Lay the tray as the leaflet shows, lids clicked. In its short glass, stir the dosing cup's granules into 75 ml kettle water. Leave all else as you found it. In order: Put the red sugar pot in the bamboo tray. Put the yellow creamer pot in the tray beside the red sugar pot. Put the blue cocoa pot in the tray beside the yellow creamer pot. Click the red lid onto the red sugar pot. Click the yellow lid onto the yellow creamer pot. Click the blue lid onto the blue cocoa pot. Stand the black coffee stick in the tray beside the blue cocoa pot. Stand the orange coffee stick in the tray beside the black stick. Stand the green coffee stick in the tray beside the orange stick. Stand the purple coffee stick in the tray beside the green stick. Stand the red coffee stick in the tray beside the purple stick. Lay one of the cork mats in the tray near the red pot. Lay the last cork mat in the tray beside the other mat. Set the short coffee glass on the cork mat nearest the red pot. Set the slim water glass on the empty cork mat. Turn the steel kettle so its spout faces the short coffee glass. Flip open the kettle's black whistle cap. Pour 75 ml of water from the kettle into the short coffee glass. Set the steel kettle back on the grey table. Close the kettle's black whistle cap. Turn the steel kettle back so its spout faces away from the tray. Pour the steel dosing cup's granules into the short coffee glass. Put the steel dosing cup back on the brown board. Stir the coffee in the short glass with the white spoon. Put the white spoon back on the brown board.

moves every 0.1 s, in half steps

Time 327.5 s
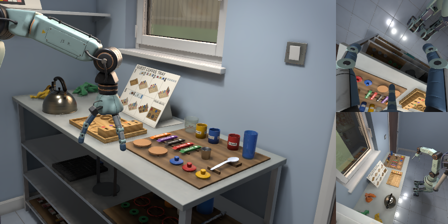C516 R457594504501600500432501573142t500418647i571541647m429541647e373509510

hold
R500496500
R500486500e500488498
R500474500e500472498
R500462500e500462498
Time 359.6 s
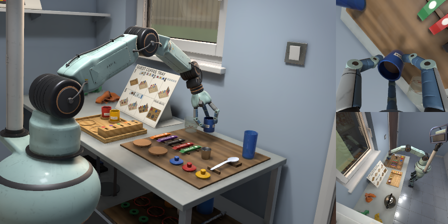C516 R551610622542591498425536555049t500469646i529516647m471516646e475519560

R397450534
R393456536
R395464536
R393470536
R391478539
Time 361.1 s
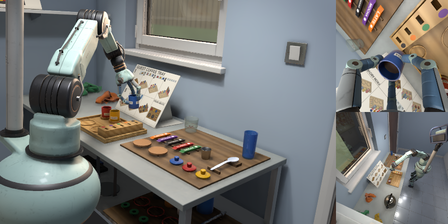C516 R460597653542591497425537554049t500469646i528517646m471516646e429510573

R434562524
R471590511
R494564503
R500524498
hold
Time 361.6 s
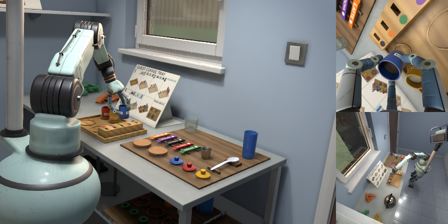C516 R451612656542591497425537555049t500469646i528517646m471516646e425520579

hold
R500524498502500502500
R500546498502500504500
R502546498500500504500
R500530500
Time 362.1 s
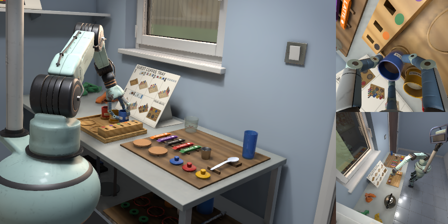C516 R451619656540592498424535555049t500469646i528517646m471516646e425522580

R500524498i488494496m512495496
R500518500
R500510500
hold
hold
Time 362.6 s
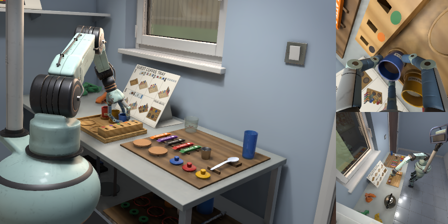C516 R451623655540592498424534555049t500469646i528517646m471516646e426524580

Rt500505499i491495497m509496497
Rt500502499i497498499m503499499
Rt500499500i501501500m499501500
Rt500497500i502502500m497502500
R500502500t500495500i504503500m496502500
Rt500491500i507504500m493504500
Rm495503500
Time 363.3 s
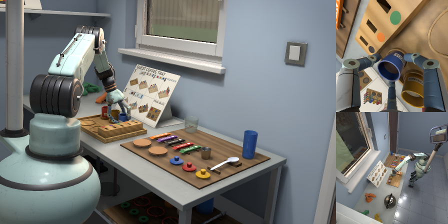C516 R451623655540592498424534555064t500461646i534520646m465520646e426524581

Ri503501500m497502500
R500496500i501500500
R500476500
R500454500
R500442500
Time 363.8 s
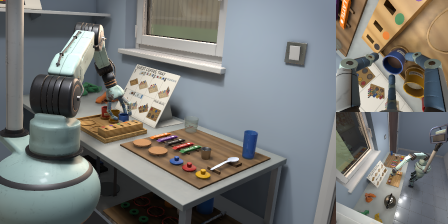C516 R451618656540592498424534555068t500458646i536521646m464521646e426521579

R500446500
R500466500
R500490500
hold
hold
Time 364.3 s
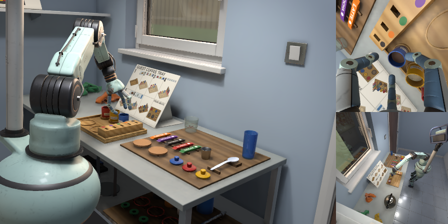C516 R451611655540592498424534555068t500458646i536521646m464521646e425518578

R530500459504516504500t500505500i495497500m505497500
R560500416509530507500t500511500i490494500m510494500
R573496399509536507500t500511500i490494500m510494500
R571498399509536507500t500511500i490494500m510494500
R569500401509536507500t500502500i497498499m503498499
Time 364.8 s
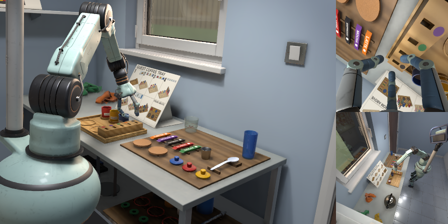C516 R467611633533594495440525576041t500472646i525514647m475514646e435503568

R571500401507536507500t500505499i492496498m508496498
R571498401507536507500t500501500i499499500m501500500
R573498399507536507500t500504499i495497499m505498499
R571500401507534505500t500499501i501500501m499500501
R571500401507536505500t500503499i496498499m504497499
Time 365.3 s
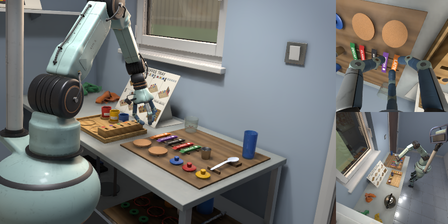C516 R484611608526596493465516592033t500474646i520512646m479512645e447491553

R571500401507536507500t500500501i500500501m500500501
R571500401507536507500t500504499i495497499m504498499
R569500403507536505500t500500501i499500500m501500500
R571498401507536505500i503502501m498501501
R571498401507534507500i504502501
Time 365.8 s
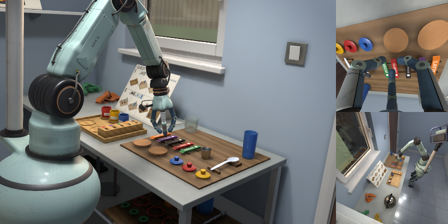C516 R505611578516599494500506600031t500475647i520512646m480511646e458485539

R571500401507536507500
R569500403505536506500
R571500401505536506500
R571500403507534505500
R573500401507536507500
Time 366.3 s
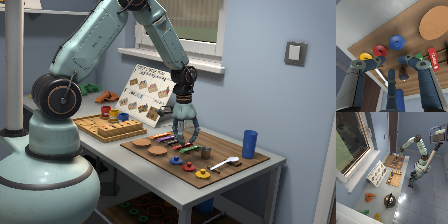C516 R522611554508600496530501595034t500475647i521512646m479512647e469484525

R571500401505536508500
R569500403505534506500
R571500401505536506500
R564500409505534506500
R541500442502520504500
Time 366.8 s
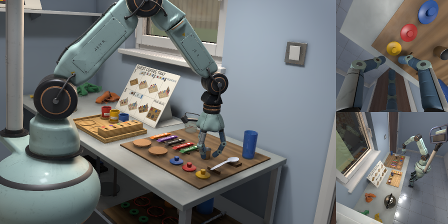C516 R541611527501600500560499580034t500475647i522512646m479512647e480488512

hold
hold
hold
R500500500
hold
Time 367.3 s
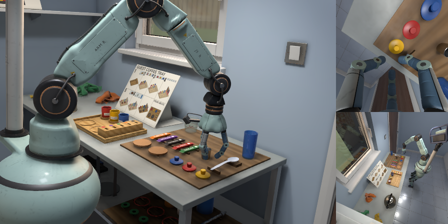C516 R543611525500600500562500579034t500475647i522512646m479512647e481488511

B500502500
B500508500
B500516499
B499523499
B499528499
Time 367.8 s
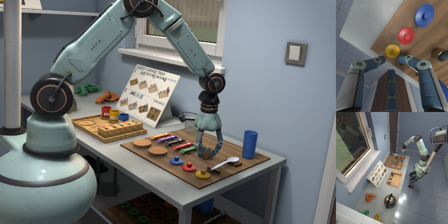C516 R538611530500600500562500579034t500475647i521512646m479512647e477488515

B499531499
B500531499
B500529499
B500525499
B500517500
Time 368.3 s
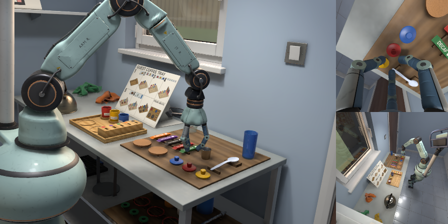C516 R527610541500600500562500578034t500475647i522512646m479512647e467488527

B500509500
hold
hold
hold
hold
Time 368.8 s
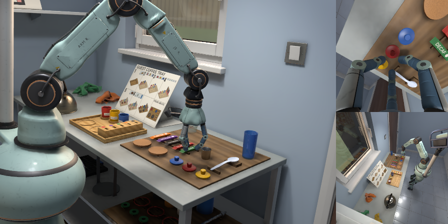C516 R527611542500600500562500578034t500475647i522512646m479512647e465488529

hold
hold
hold
R504536502
R506568501
R504568502
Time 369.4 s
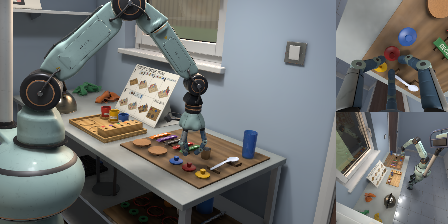C516 R527618542500600500562500578034t500475647i522512646m479512647e469492530

R502550502
R500538500
R500534500
R500520500
R500506500
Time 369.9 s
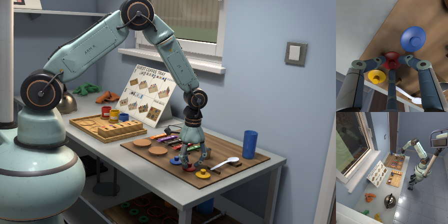C516 R528628542500600500562500578034t500475647i522512646m479512647e474498531

hold
hold
Rt500505500i496498500m504498500
hold
Rt500505500i496498500m505497500
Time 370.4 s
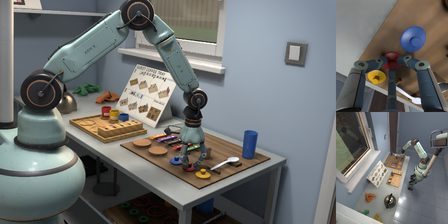C516 R528628542500600500562500578028t500479647i519511647m481511647e474498531

Rt500505500i496498500m505497500
Rt500505500i496498500m505497500
Rt500505500i496498500m505497500
Rt500505500i496498500m505497500
Rt500501500i499500500m502499500
Rt500505497i494497497m506496496
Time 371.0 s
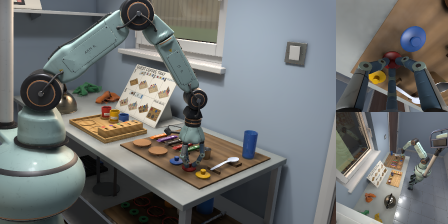C516 R528628542500600500562500578016t500485648i515509647m486508648e474498531

Rt500509495i489494494m512493493
R500498500t500511494i486492492m515491491
R500482500m514492492
R500464500
R498454504t500506497i491495495m510494494
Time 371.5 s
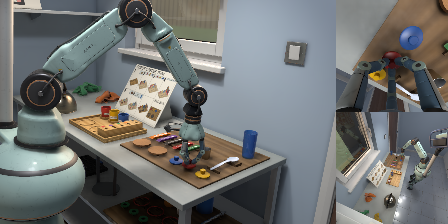C516 R528624542500600500562500578014t500486646i514508646m488507647e472496530

R489452513500498502500
R468448545500488502500
R445444576500478500500t500507497m509495495
R432444591500474500500
R431444595500474500500
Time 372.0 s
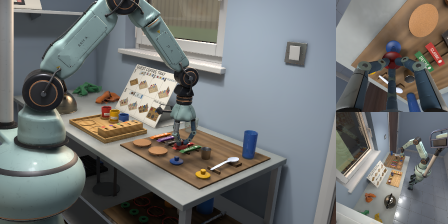C516 R517610556500600500551500586014t500485646i514508646m487507646e460486535

R433444595500474500500t500508496i490494495m511494494
R433446595500472502500t500509496i489493494m512493493
R433450593500472502500t500510495i487493493m514492492
R431454597500474502500
R429462599500474502500
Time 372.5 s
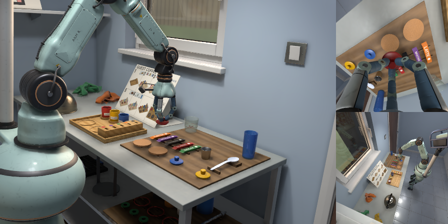C516 R498596583500600499528500596014t500486646i514508646m488507646e444479542

R429470599502474502500
R427480601502474502500
R428490603500474500500
R426498604500474500500
R426500604502474502500
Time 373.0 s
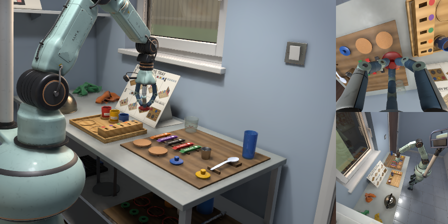C516 R478591611501600499503501600014t500486646i514508646m488507646e436480552

R426502604502474502500
R426504604502474502500
R427508601502474502500
R426512604502472502500
R426518604500472500500
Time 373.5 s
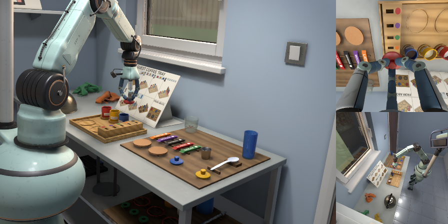C516 R458592639500600500478500598014t500486646i514508646m488507646e430488568

R426524604500474500500
R427528601502474502500
R427532601502474502500
R427534601502474500500
R429534599502474500500
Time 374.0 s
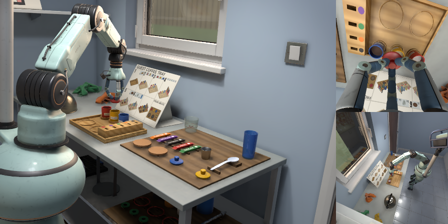C516 R438600667500600499455501589014t500486646i514508646m488507646e423507587

R429532599502474500500
R435530595502476500500
R458520560502484502500
R486508521
R500498502t500508497i489493495m511494494
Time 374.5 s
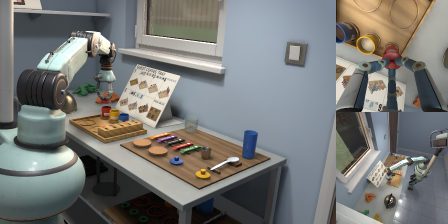C516 R424606685500600499440500580014t500486646i514508646m488507646e415530600

Rt500507497i491495495m509495495
R502504500t500506498i492495496
R504520502502500500500i493496496m508496496
R506536501t500505498i493496497m507496497
R506534499502500498500i494496497
